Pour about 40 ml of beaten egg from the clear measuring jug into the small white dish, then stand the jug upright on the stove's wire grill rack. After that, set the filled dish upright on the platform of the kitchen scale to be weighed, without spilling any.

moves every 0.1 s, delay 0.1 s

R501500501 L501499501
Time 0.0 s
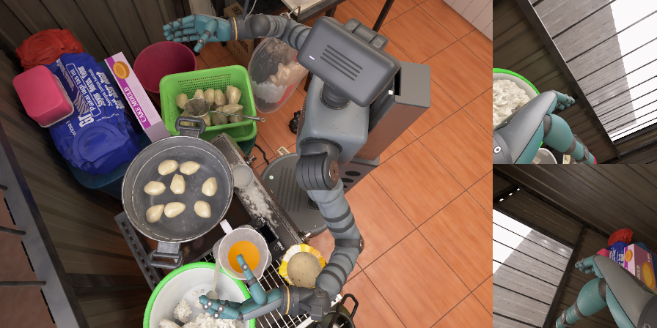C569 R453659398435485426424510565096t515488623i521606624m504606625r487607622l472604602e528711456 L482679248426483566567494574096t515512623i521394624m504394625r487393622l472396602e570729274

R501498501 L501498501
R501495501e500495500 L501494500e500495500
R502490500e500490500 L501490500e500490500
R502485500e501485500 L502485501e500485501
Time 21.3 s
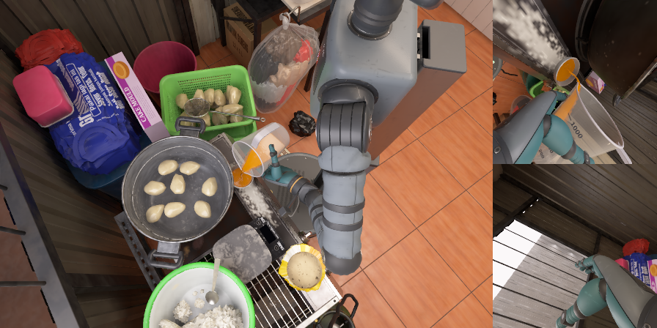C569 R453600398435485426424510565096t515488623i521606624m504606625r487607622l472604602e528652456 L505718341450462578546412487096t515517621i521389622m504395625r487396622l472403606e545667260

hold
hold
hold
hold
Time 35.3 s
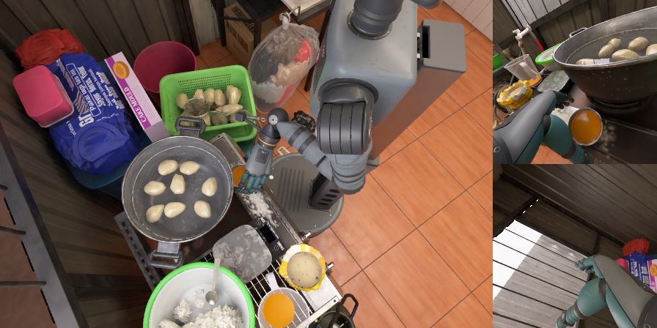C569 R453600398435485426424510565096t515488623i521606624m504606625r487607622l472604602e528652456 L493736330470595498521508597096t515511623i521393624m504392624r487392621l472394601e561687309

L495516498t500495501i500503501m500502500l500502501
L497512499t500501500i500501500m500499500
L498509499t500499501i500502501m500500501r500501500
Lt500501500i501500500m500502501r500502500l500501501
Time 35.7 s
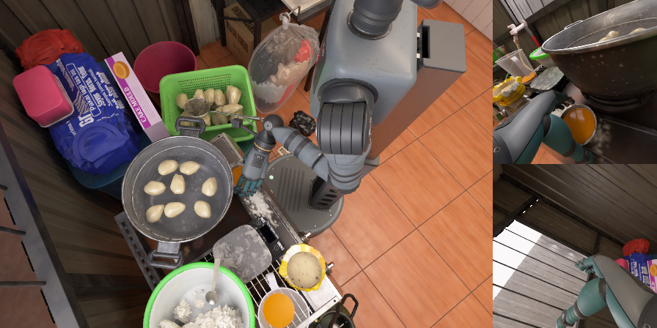C569 R453600398435485426424510565096t515488623i521606624m504606625r487607622l472604602e528652456 L490743330469595499521508598096t515511623i521396625m504393625r487394622l472396602e558688309

L500501499t500501500i500499500m500502501r500500499l499500500
Lt500499500i500505501m500502500r500501500
Lt500494501i500511501m500507500r500507500l500503502
Lt500488501i500511500m500511500r500512500l500505503
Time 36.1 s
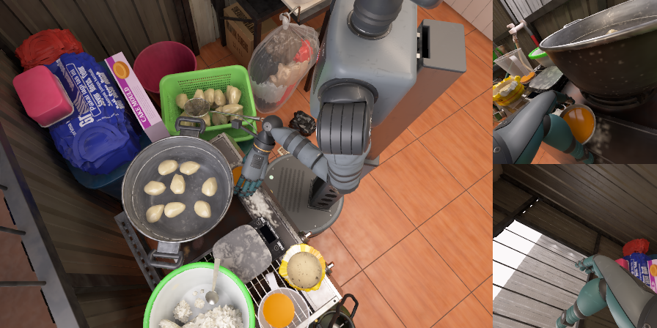C569 R453600398435485426424510565096t515488623i521606624m504606625r487607622l472604602e528652456 L490743330469595499521508598095t515510624i521402626m504397625r487397622l472400604e558688310

Lt500494501i500510499m500512500r500511500l500509504
Lt500500501i500497500m500511500r500510500l500509504
Lt500497501i500503501m500498500r500502500l500503501
Lt500492502i500503501m500496500
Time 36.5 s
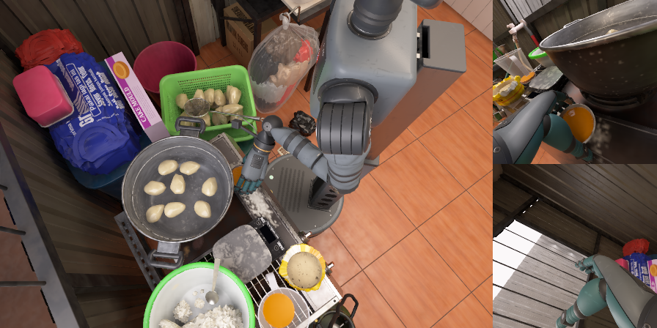C569 R453600398435485426424510565096t515488623i521606624m504606625r487607622l472604602e528652456 L490743330469595499521508598086t515507624i521404625m504408626r488410622l472408608e558688310

Lt500488503i500507501m500498500
hold
Li499507501m500502500r500501500
Li499509501
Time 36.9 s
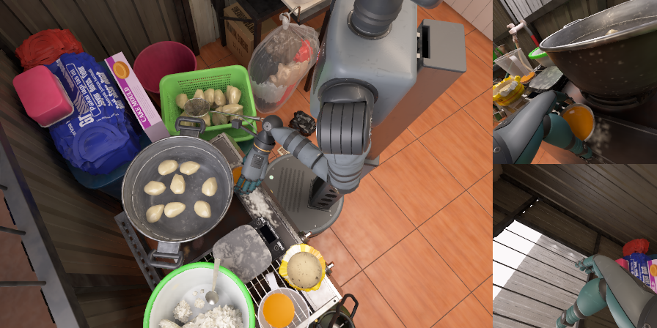C569 R453600398435485426424510565096t515488623i521606624m504606625r487607622l472604602e528652456 L490743330469595499521508598083t515503626i522405625m504404626r487408622l473410609e558688310

Lm500502500
hold
hold
hold
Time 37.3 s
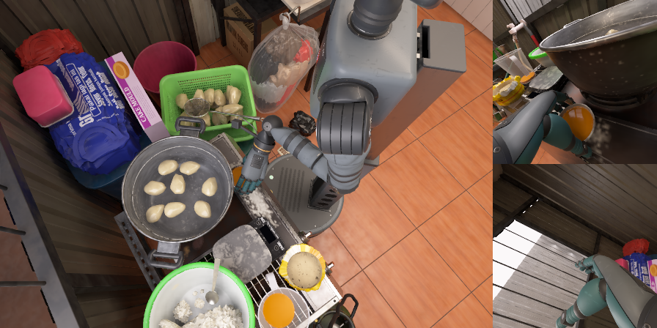C569 R453600398435485426424510565096t515488623i521606624m504606625r487607622l472604602e528652456 L490743330469595499521508598082t515502626i521405626m504405626r487409622l473410609e558688310

hold
hold
L502497499
L504493498
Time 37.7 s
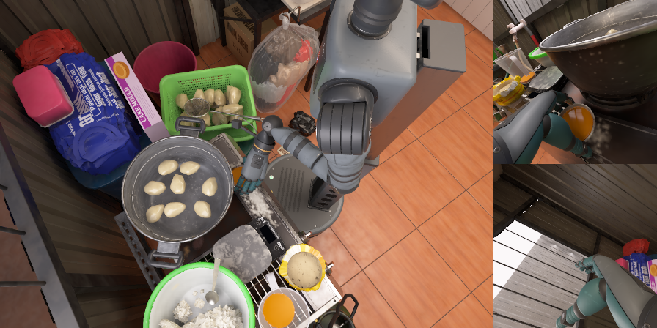C569 R453600398435485426424510565096t515488623i521606624m504606625r487607622l472604602e528652456 L490743330469595499521508598082t515502626i521405626m504405626r487409622l473410609e558688310

L508487496e504498494
L510482492500499500500
L511481483500497500500
L511482472500496500500
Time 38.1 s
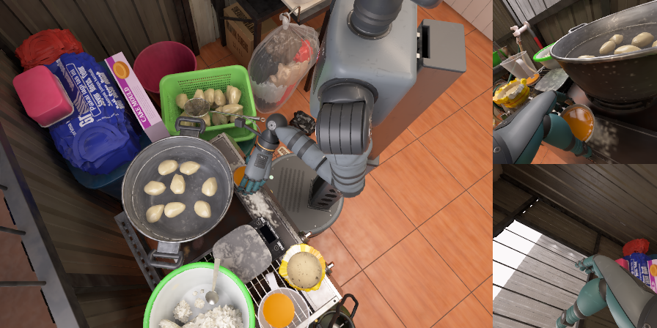C569 R453600398435485426424510565096t515488623i521606624m504606625r487607622l472604602e528652456 L493737327470595499519508598081t515502626i521406626m504405626r487409622l473410609e560687307

L511486464500495500500
L510489459500493500500
L508491458500492500500
L506492457499492500500
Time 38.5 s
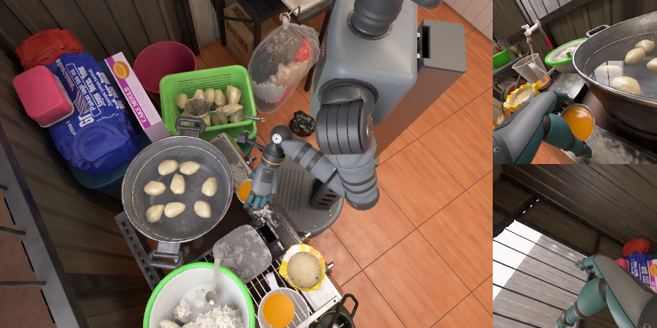C569 R453600398435485426424510565096t515488623i521606624m504606625r487607622l472604602e529652456 L497731311470595496511507599081t515502626i521406626m504405626r487409622l473410609e567684298

L503494457499491500500e510492489
L500495457500490500500e507495494
L496496458500488500500e499499495
L493498458499487500500e491502494
